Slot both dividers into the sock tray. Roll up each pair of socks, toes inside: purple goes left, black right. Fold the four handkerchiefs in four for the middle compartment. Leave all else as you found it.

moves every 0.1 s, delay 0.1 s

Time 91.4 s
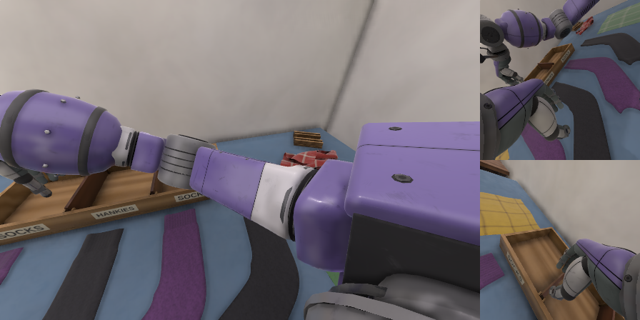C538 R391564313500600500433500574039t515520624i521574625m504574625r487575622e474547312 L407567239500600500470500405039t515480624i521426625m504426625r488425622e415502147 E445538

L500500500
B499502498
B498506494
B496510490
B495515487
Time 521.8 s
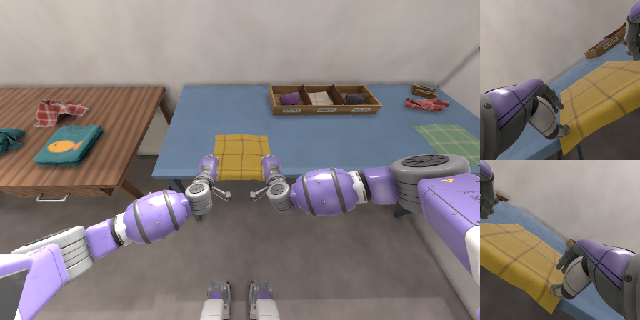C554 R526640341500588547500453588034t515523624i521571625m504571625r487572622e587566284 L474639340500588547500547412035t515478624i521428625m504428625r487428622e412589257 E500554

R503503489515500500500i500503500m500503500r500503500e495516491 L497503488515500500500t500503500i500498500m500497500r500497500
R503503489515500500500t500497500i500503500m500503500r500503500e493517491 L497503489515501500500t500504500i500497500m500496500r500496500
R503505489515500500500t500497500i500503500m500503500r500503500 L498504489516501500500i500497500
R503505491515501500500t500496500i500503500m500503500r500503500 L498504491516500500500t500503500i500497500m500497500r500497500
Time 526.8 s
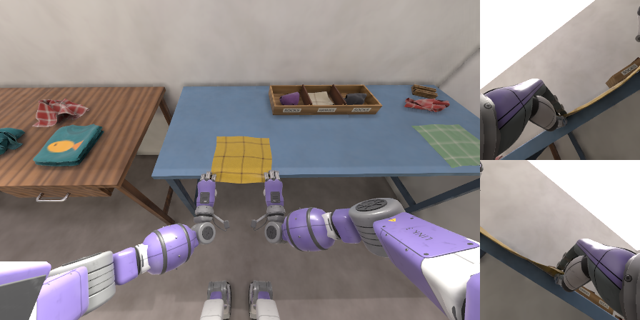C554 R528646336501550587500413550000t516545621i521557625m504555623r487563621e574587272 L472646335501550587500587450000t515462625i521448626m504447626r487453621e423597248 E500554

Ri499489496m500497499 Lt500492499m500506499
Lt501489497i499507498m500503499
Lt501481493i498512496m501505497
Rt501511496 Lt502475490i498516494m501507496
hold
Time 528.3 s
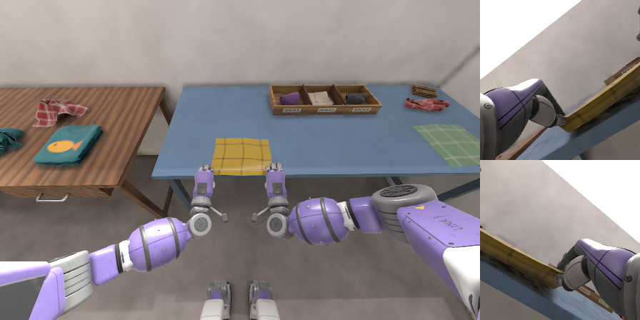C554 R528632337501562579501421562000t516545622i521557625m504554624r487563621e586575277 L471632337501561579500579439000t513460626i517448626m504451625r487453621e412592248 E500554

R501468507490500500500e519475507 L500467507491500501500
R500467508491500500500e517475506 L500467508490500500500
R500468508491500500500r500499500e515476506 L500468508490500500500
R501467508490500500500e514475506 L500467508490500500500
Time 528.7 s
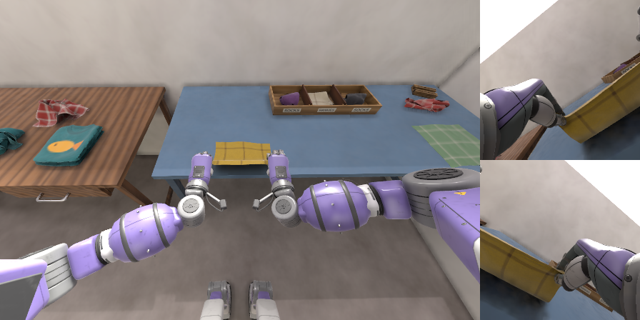C554 R528618340501572569501431572000t516545622i521557625m504554624r487563621e593565280 L472618340501572569499569428000t513460626i517448626m504451626r487453621e406587251 E500554

R501467508490500500500e513475505 L500468508490500500500
R500468508490500500500m501497499e510476505 L499469508490500500500
R500468508490500500500e509476506 L500469507490500500500
R501467508490500500500e508475506 L500467507490500500500
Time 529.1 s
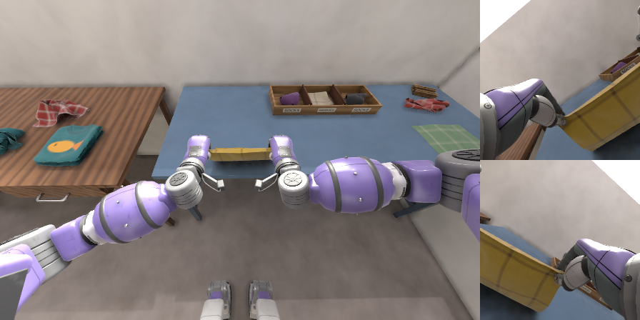C554 R528606342501581558501442581000t516545622i521557625m504554624r487562621e597557282 L472606343501581559499559419000t513460626i517448626m504451626r487453621e404583257 E500554

R500467507490500500500e506474505 L500467507489500500500
R500467506490500500500e505474505 L500467507489500500500
R500468506490500500500e504475505 L500469506490500500500
R501469506489500500500e503475505 L500469506490500501500
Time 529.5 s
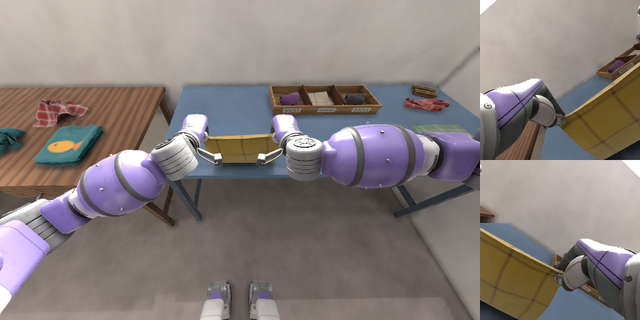C554 R528592345501589545501455589000t516545622i521557625m505554624r487562621e600545284 L472592345501589545499545411000t513460625i517448626m504451626r487453621e404577267 E500554

R501469506490500501500e501476504 L500469506490500501500
R500475505492500500500e500480504 L500474505491500500500
R500481504494500500500 L500481504494500500500
R500487503496501500500 L500487502496500500500
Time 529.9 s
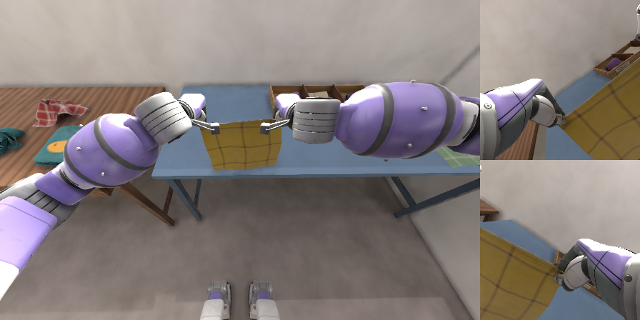C554 R528579347500595532501468595000t516545622i521557625m505554624r487562621e601534286 L472579347500595532498532405000t513460625i517448626m504451626r487453621e407569278 E500554

R501494501498501500500 L500494501
hold
hold
hold
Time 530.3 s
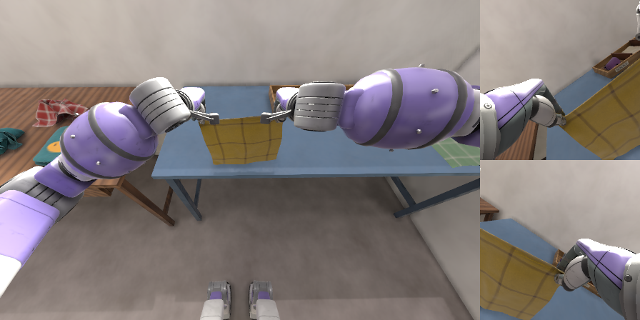C554 R529578347500595531502469595000t516545622i521557625m505554624r487562621e601533286 L472578347500595531498531405000t513460625i517448626m504451626r487453621e407568280 E500554

hold
hold
hold
hold
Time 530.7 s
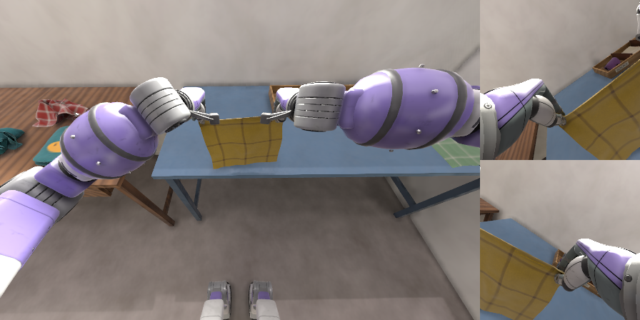C554 R529578347500595531502469595000t516545622i521557625m505554624r487562621e601533286 L472578347500595531498531405000t513460625i517448626m504451626r487453621e407568280 E500554

R500505504501500500500 L500505504501500500500
R500510508502499500500 L500510509503499500500
R500515512504499500500 L499515513504499500500
R500517516505500500500 L499518515505500500500
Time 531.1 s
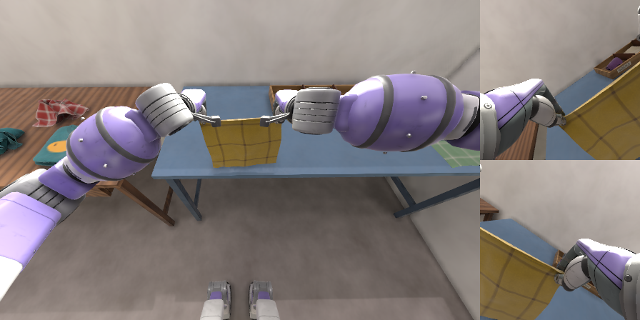C554 R529582350500594534501466594000t516545622i521557625m505554624r487562621e600536287 L472581351500594534499534406000t513460625i517448626m504451626r487453621e408570278 E500554

R499519517505500500500 L500520516505500500500
R499519517504500500500 L500519517504500500500
R500520517504500500500e494509503 L500519518504500500500
R501520517504500500500 L500520517504500500500
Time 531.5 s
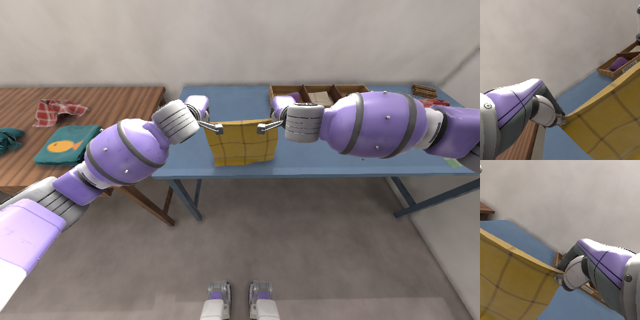C554 R528590358500592540501460592000t516545622i521557625m505554624r487562621e597541288 L472590359500592540499540408000t513460625i517448626m504451626r487453621e409574277 E500554

R500520517504500500500 L500521517503500500500
R500520517503500500500 L500520517503500500500
R500519517503500500500 L500519517504500500500e506504501
R500519517504500500500 L500519517504500500500
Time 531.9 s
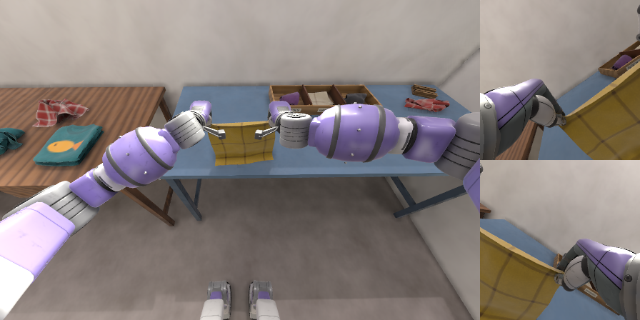C554 R528599366501590544501456590000t516545622i521557625m505554624r487562621e594546290 L472599366500590544499544410000t513460625i517448626m504451626r487453621e412576276 E500554

R500520517504500500500 L499519518503500500500
R500520517504500501500 L500520517503500499500
R500519517503500501500e489509504 L500520517504500500500
R501519517503500500500 L500519517504500500500
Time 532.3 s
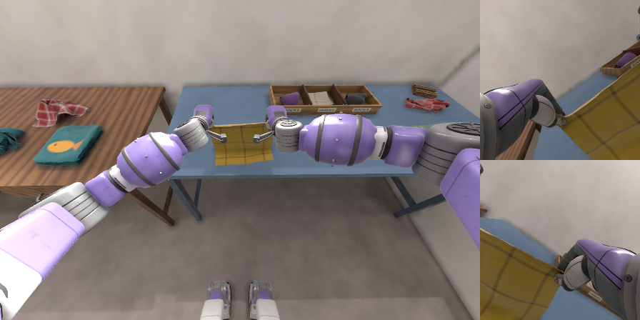C554 R528608373500588548501452587000t516545622i521557625m505554624r487562621e589552291 L472607374500587549499549413000t513460625i517448626m504451626r487453621e416579277 E500554

R500517516504500500500 L500518516503500500500
R500516514503500500500 L499516514503500500500
R500513511502500500500 L500513511
R500509507502500500500 L500509508502500500500
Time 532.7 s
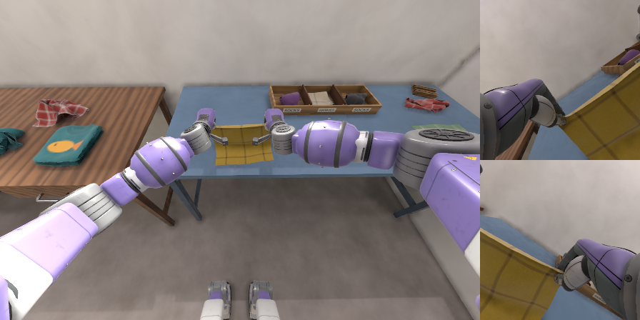C554 R528614380500585552501448585000t516545622i521557625m505554624r487562621e584556292 L472614381500585552499552415000t513460625i517448626m504451626r487453621e421581278 E500554

R501505503 L500504504
R500501501
hold
hold
